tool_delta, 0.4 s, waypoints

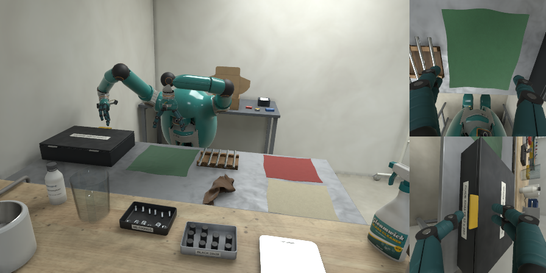R -577 497 1512, 26 65 -72, -2 -74 -68, 50, tips 0 -34 146, 12 33 147, -12 33 147. L -167 435 1263, 0 100 0, -99 0 17, 126, tips 0 75 145, 12 -74 147, -12 -74 147. Base. Camera 621, 1 36 93, 100 -3 0

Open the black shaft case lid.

R492491502490504507501t500500500i500500500m500500500 L500500500500500500500 B500500500
